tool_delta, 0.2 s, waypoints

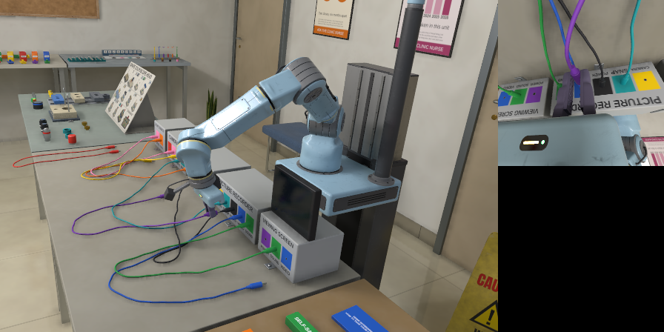R -71 549 1041, 22 97 13, -50 0 86, 11. Base. Camera 630, 2 37 93, 100 -7 0

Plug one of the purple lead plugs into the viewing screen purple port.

R489449503500500501489 B500500500
